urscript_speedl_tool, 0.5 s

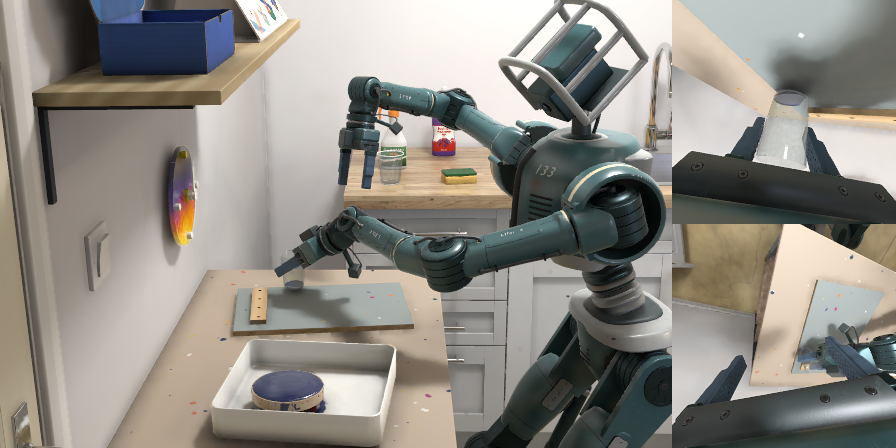R 30 550 2147, -14 97 -22, 43 -15 -89, 110. L -118 700 2001, -70 57 42, -52 0 -86, 53. Base. Camera 766, -1 29 96, 100 2 0

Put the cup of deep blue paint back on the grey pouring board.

speedl(in_tool([0.000, 0.000, 0.000, 0.00, 0.00, 0.00]), a=5) # right
rq_move(1) # right
speedl(in_tool([0.013, 0.001, 0.008, 0.00, 0.00, 0.00]), a=5) # left
rq_move(136) # left
set_base([0.000, 0.000, 0.000])
